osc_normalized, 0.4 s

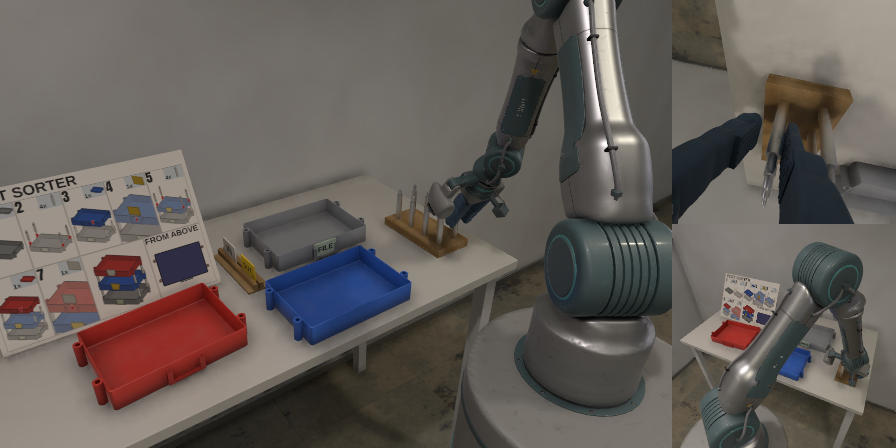R 576 -110 851, 49 9 -87, -18 98 0, 25. Camera -382 499 1465, 83 -27 -49, -31 -95 0

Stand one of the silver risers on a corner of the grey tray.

[0.004, -0.001, -0.009, 0.002, 0.002, -0.013, 1.00]
